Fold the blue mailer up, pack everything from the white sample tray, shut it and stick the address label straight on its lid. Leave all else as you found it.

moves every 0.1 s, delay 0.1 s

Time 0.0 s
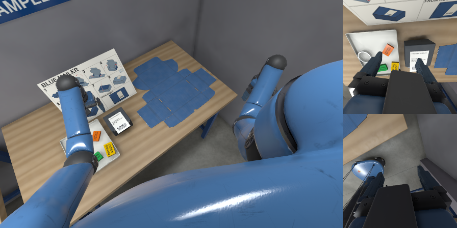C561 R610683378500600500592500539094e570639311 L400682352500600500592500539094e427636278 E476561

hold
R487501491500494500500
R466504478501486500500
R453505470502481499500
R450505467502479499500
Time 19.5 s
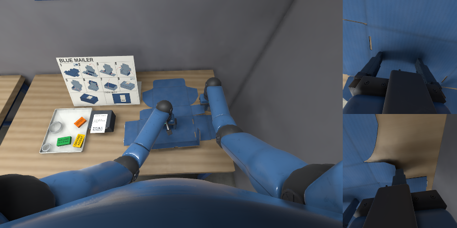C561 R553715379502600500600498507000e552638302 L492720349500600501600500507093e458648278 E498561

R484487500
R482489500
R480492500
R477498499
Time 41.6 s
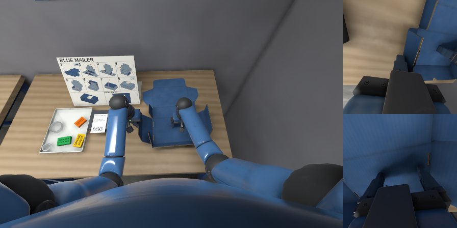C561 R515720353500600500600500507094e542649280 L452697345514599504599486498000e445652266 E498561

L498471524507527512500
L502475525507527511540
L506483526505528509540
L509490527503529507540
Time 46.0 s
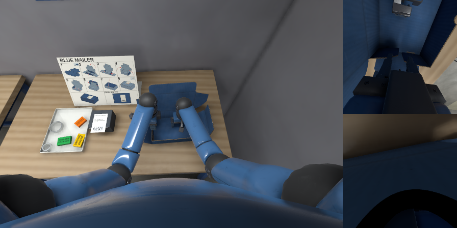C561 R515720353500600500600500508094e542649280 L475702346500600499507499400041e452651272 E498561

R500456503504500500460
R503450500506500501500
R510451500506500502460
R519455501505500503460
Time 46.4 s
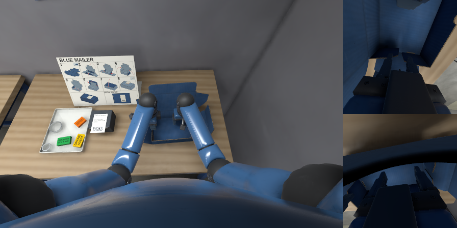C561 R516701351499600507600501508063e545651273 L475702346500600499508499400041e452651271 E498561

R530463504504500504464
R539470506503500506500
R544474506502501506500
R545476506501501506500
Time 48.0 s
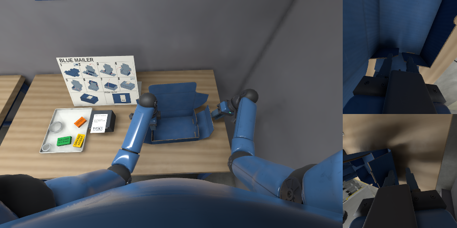C561 R556701357445584501583555507047e562648281 L475702346500600499508499400041e452651271 E498561

R468500500
R467503500
R467505500
R469507500500500500481
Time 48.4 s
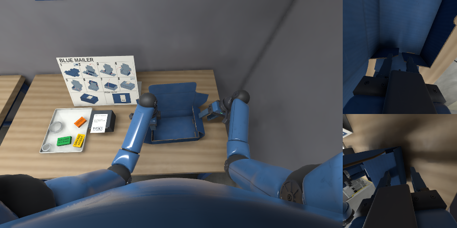C561 R542700356443582501582557507056e558650277 L475702346500600499507499400041e452651271 E498561

R475507500500500496500
R482508501501500490476
R489513503503501485500
R495520505506502481500
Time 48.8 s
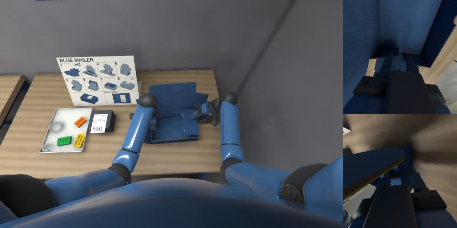C561 R532703355451587503587549507047e554651274 L475702346500600499507499400041e452651271 E498561

R498525506510503479500
R498529507513504479495
R499527508516503481500
R500526507517502483500
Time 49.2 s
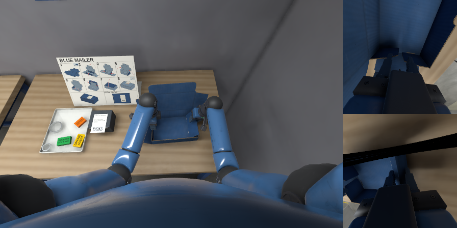C561 R531711357480596520598518508030e551653265 L475702346500600500507500400041e452651272 E498561

R504519506516502486500
R508514506515501489500
R507508505509500494500
R504505503503500497480
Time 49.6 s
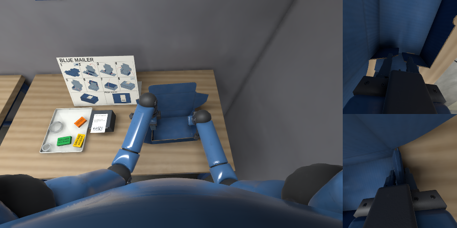C561 R533717358498591541600499508029e551654257 L476702346501600500507499400041e452651271 E498561

R503507502
R503508502500500500500
hold
hold
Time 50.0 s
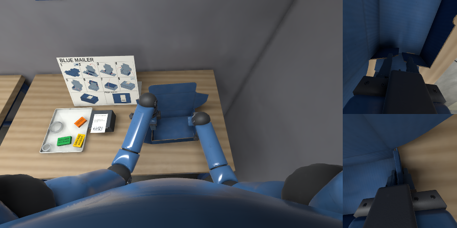C561 R534717358498591542600499508016e551654257 L475703346500600500507500400041e452651271 E498561

hold
hold
R500508501
R500509501
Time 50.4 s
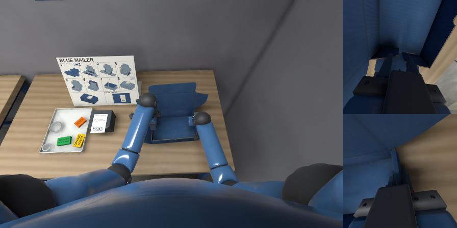C561 R534717358498591542600499508014e551654257 L475702346500600500507500400041e452651271 E498561

R500512501
R500515501
R500518501
R500521501500500499505
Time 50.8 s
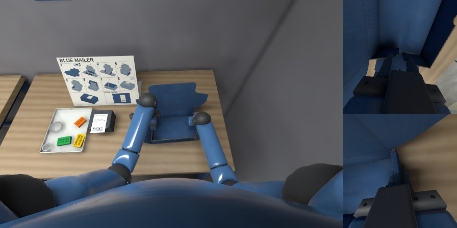C561 R534717359498591542600499508014e551654258 L475703347500600500507500400041e452651272 E498561

R500522501
R500521501
hold
R500520502501499498508
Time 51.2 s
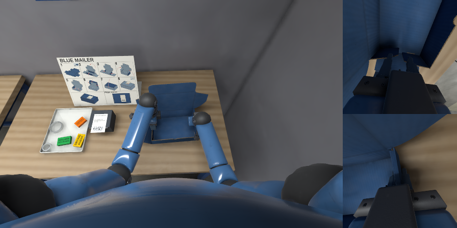C561 R534718359498591541600499508014e551654259 L476703347500600500507500400041e452651272 E498561

hold
hold
R500518502
R500518502502500499510
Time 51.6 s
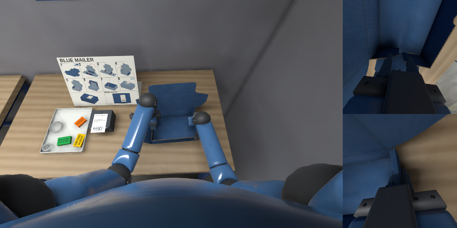C561 R534718359498591540600498508015e551654259 L476703347500600500507500400041e452651272 E498561

R500518502502500499507
L497514499
R500518503
hold
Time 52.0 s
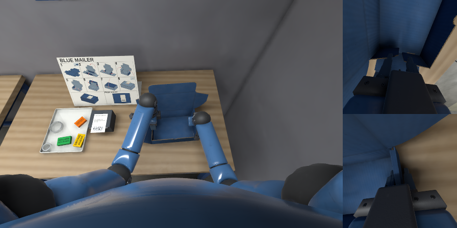C561 R534718359498592540600498509022e551654259 L476703347500600501507501400040e452651272 E498561

R500519503
hold
R500520503
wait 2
R500509503
R499501504
R499500504 L497514499
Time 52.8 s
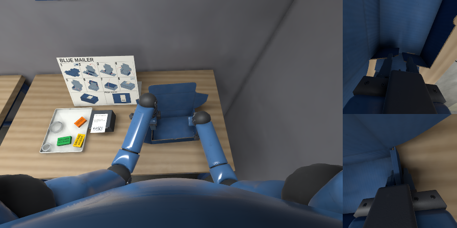C561 R534718358498592539600498509022e551654258 L475702346500600500507500400040e451651271 E498561

R499502504504500499486
hold
R500505503
R500506503
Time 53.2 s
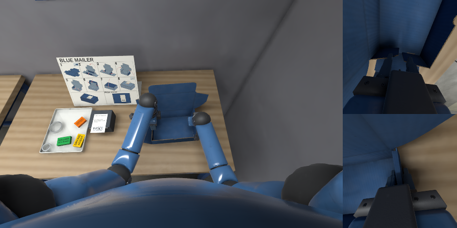C561 R534717358499591542600498509014e551654257 L476702346500600500507500400040e452651271 E498561

hold
hold
R499507502500500499494
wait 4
R499509502
R499511502
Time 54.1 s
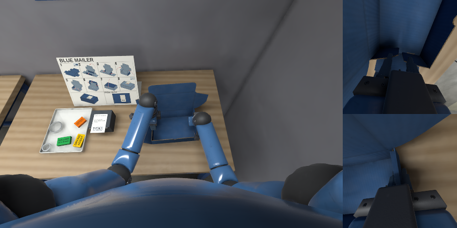C561 R534717358498591542600499508013e551654257 L475703346500600500507500400041e451651271 E498561

R499513502
R499515502
R499517502
R499518502
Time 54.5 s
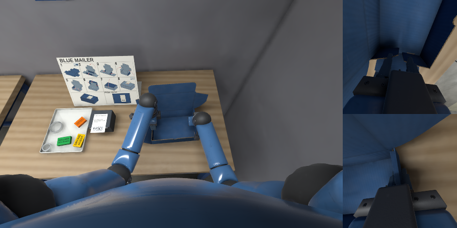C561 R534717359497591542600499509013e551654258 L475703347500600500507500400041e452651272 E498561

R499520502
R499521502500500498505
hold
hold
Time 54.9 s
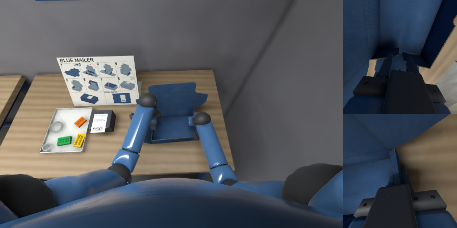C561 R534718359498591542600499509013e551654259 L475703347500600501507501400041e452651272 E498561

hold
R499519502500500499508
hold
hold
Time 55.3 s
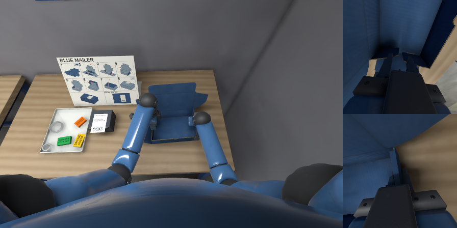C561 R534718359498591541600499508014e551654259 L476703347500600500507500400041e452651272 E498561

hold
R499517503502500499510
R499517503502500499508
hold
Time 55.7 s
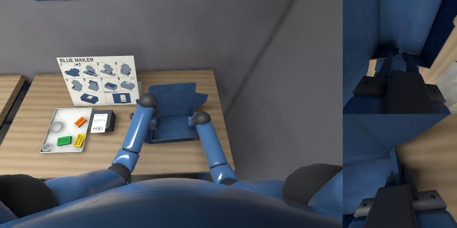C561 R534718359498592540600499509024e551654259 L476703347500600500507500400041e452651272 E498561

R499517503
R499518503
R499519503
hold
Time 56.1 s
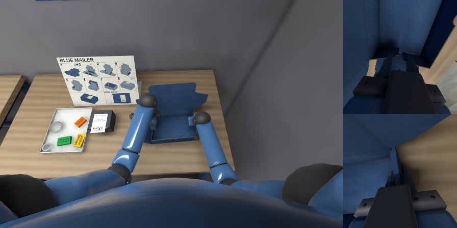C561 R533719359497592540600499509022e551654259 L475703347500600501507501400040e452651272 E498561

hold
hold
hold
hold
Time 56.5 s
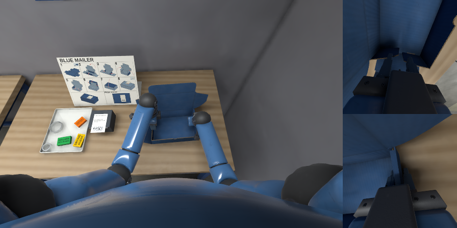C561 R533719359497592540600499509022e551654259 L476703347500600501507501400040e452651272 E498561

hold
hold
hold
hold
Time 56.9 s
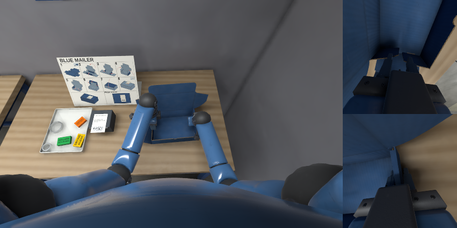C561 R533719359497592540600499510022e551654259 L476703347500600501507501400040e452651272 E498561

L494492499502494500500
L489471499507486499500
L485464502508475497500
L482472502505466495500
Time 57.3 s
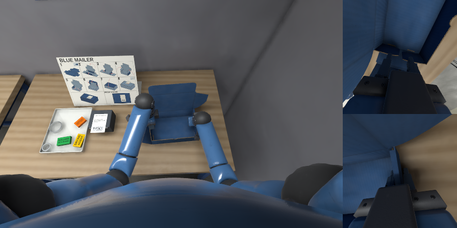C561 R534718358497592540600499510022e551654258 L472692345502599510528509404044e450652266 E498561

R500519504 L480479503502462493500
L479481505501461492476
L478484505501461492500
L475488504499462491500
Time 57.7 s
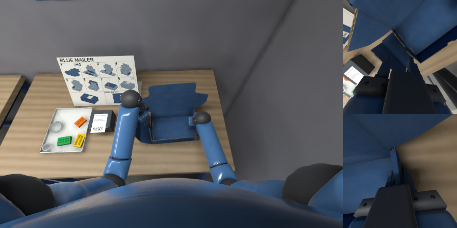C561 R534719358497592540600499510022e551654259 L463682345506599516577506437044e447653263 E498561

L470494504497463488500
L465500505495464485500
L461508505493466483500
L462516506492470481500
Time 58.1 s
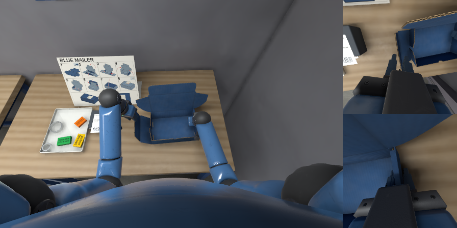C561 R534719358497592540600499510022e551654259 L448681346519597515598483488020e443653263 E498561

L474532507493481481500
L489546507494492484500
L502551506496498487500
L510547506498501490518
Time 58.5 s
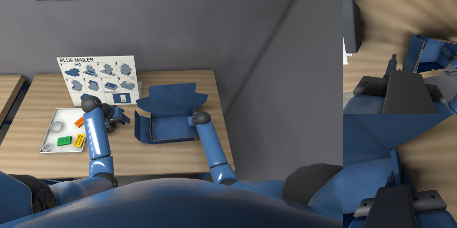C561 R534719358497592540600499510022e551654259 L442698347541590512590458508020e440652265 E498561

L515525506499501491500
L517501506500501491528
L520491506500501493500
L523492505500500494523
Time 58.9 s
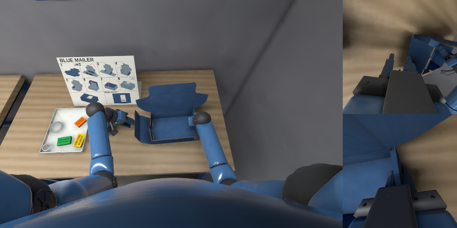C561 R534719358497592540600499510022e551654259 L449702348553584511584447507047e440652266 E498561

L525496505500500496500
L526500506500500498500
L528502507
L528504507
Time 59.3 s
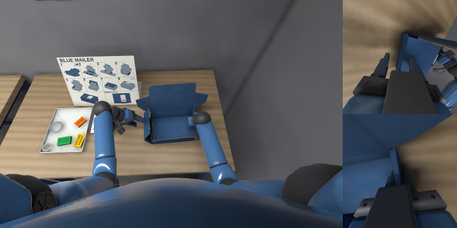C561 R534719359497592540599499510022e551654259 L461700349556582511582443507056e442653265 E498561

L528506506
L527507506499501500481
L522507506499501504500
L516508505499500510476
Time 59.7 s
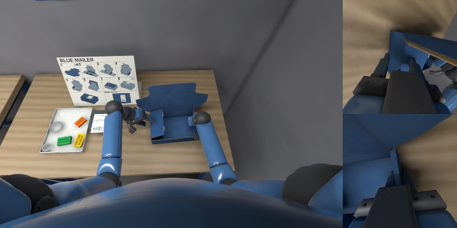C561 R534719358497592540599499510022e551654259 L472702350554583511583445507056e444653265 E498561

L509514505500499515500
L504521506502498519500
L501526507506496522500
L501530508510496523495
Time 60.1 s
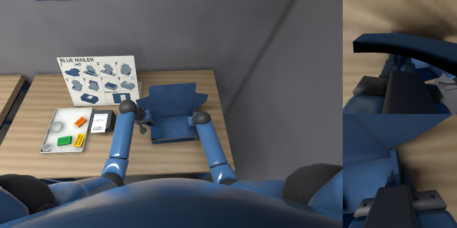C561 R534719359497592540600499510022e551654259 L474708351529594517595470508033e447653264 E498561

L500529508512497522500
L499524508513498520500
L495521507513499516500
L492516506512499511500
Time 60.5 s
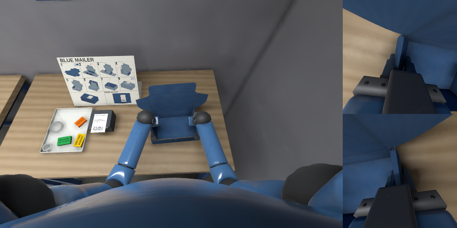C561 R533719359497592540599499510022e551654259 L473715353499593536600498508029e448654258 E498561

L493511505507500506500
L495507504502500503480
L496508503
hold
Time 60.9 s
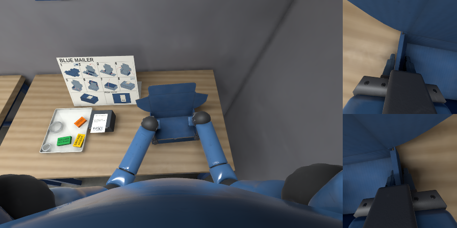C561 R533719359498592540599498510022e551654259 L472717353494591542600503509025e447654256 E498561

L497509503500500500500
L499509503
hold
L500509503
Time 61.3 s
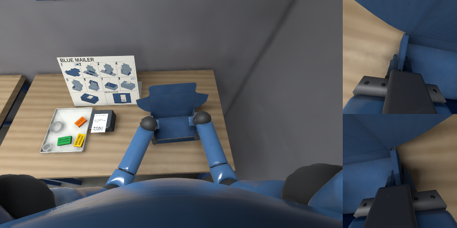C561 R534719359497592540599499510022e551654259 L472717353495591542600501509015e447654256 E498561

hold
hold
hold
L500510503
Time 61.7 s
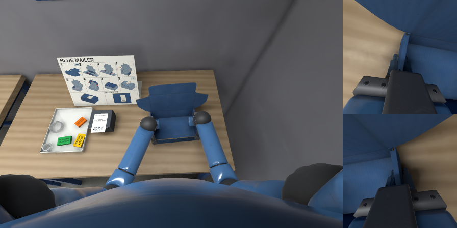C561 R534719359497592540599499510022e551654259 L472717353495591542600501509014e448654255 E498561

L501511503
L501513503
L501515503
L501517503
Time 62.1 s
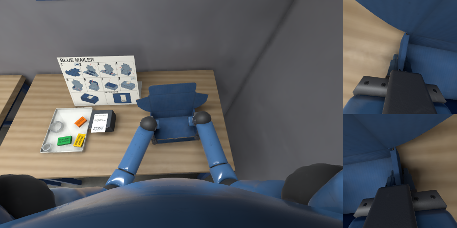C561 R534719359497592540599499510022e551654260 L472717354495590542600501509014e448654256 E498561

L501519503
L501520503
L501521503
L501522503500500501504
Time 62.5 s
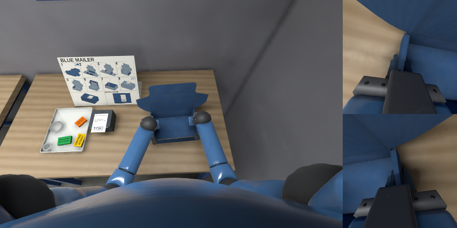C561 R534719360497592540599499510022e551654261 L472718354495591542600501509014e448654257 E498561

hold
hold
hold
L501519504501501502508
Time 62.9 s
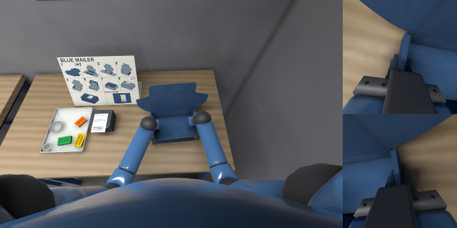C561 R534719359497592540599499510022e551654260 L472718354495591541600501509014e448654257 E498561

hold
hold
hold
L501518504502500502510
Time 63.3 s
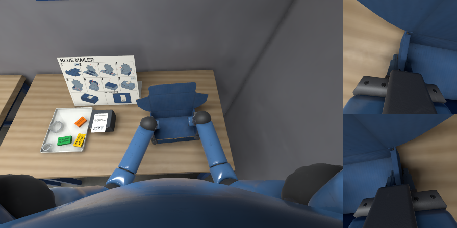C561 R534719359497592540599499510022e551654260 L472718354496591540600501508015e448654257 E498561

L501518504502500502507
hold
hold
L499519504
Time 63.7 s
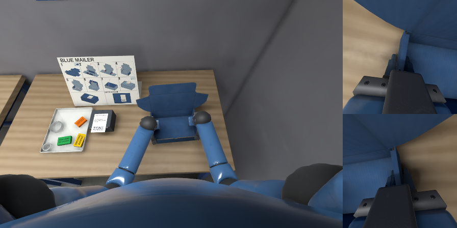C561 R534719359497592540599499510022e551654260 L472718353497592540600501507022e448654257 E498561

hold
L499520504
hold
hold
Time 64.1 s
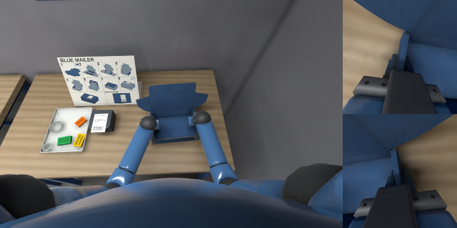C561 R534719360497592540599499510022e551654260 L472719354497592540600501506022e448654257 E498561

hold
R500510504503502499486 L499510504503497503486
R500502504 L499502504
R500500504 L500501504
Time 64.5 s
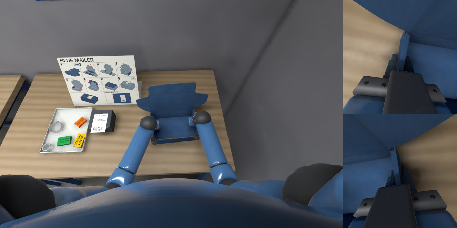C561 R534718357497592539600499510022e551654257 L472718351496592539600502507022e448654254 E498561

hold
hold
R498502500501499499500 L500503501
R498499500 L500499501
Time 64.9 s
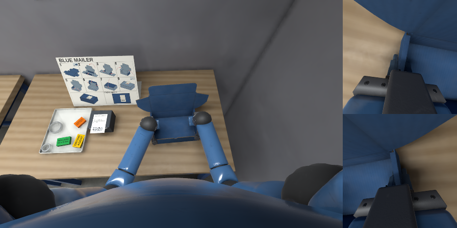C561 R534717358498591541600499509014e551654256 L472717352495591541600502509014e447654253 E498561

R496495499 L498495501
R486495490501503499500 L487495500501503501500
R477498482500506499500 L478498497501506501500
R482499487500504499500 L484499497
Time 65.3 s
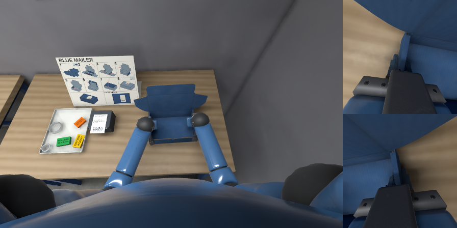C561 R529716354500591542600498504014e552654252 L466716350498591542600501503014e446654249 E498561

R493500495500501499500 L495500500500501502500
L500500502500500502500
R499501501
hold
